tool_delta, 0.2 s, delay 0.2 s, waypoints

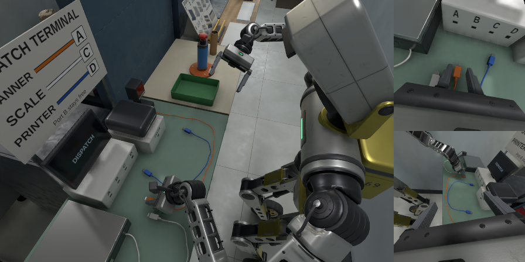R 108 511 644, -46 49 -74, -87 -42 26, 110. L -153 737 291, -68 70 20, 27 0 96, 33. Base. Camera 778, 0 78 62, 100 0 0

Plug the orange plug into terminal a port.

R500500500 L486499519499499501500 B500500500
